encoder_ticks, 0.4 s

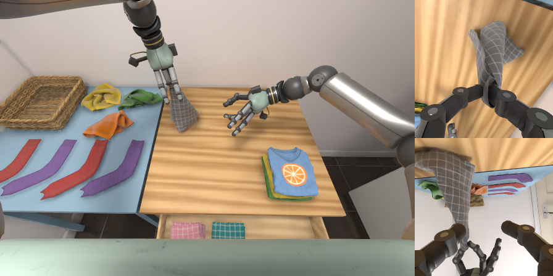R joints 62 47 -64 88 -53 33 -46, 584 -77 987, 1 90 -43, -100 2 2, 40, tips 0 -30 145, 23 102 129, 0 28 147, -23 103 129. L joints 117 21 -118 75 -69 31 -24, 646 128 1057, 6 -16 -98, 98 18 3, 0, tips 0 11 144, 23 -87 140, 0 -7 145, -23 -88 140. Torso joints 728. Base. Head 0 54. Camera 129 -1 1444, 58 0 -82, 0 -100 0
2752,2586,1325,3048,1441,2421,1526,40,0,-30,145,23,102,129,0,28,147,-23,103,129,3381,2289,710,2903,1262,2406,1774,0,0,11,144,23,-87,140,0,-7,145,-23,-88,140,728,0,0,2048,2049,2667

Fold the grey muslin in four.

2752,2586,1325,3048,1441,2421,1526,40,0,-30,145,23,103,129,0,28,147,-23,102,130,3460,2285,709,2969,1236,2459,1783,0,0,8,143,23,-88,140,0,-4,144,-23,-88,140,728,0,0,2048,2050,2667
